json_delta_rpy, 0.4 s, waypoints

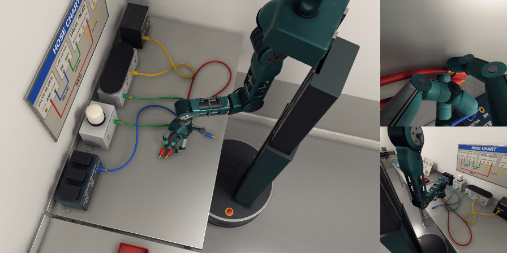R 275 243 9, 2 58 -82, 3 82 58, 20, tips 0 29 106, 12 7 149, -10 6 148. Base. Camera 5 755 1440, 16 -40 -90, -88 -47 5

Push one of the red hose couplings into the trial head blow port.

{"arm": {"position": {"x": 1.3, "y": -1.3, "z": 6.5}, "rotation": {"roll": 0.3, "pitch": -0.5, "yaw": -0.2}, "grip": 0.03, "thumb": {"thumb_x": 0.0, "thumb_y": 0.0, "thumb_z": -1.5}, "index": {"index_x": -11.0, "index_y": -6.0, "index_z": -6.8}, "middle": {"middle_x": 16.1, "middle_y": -9.5, "middle_z": -10.9}}, "base": {"forward": -0.1, "left": 0.0, "turn_left": 0.0}}
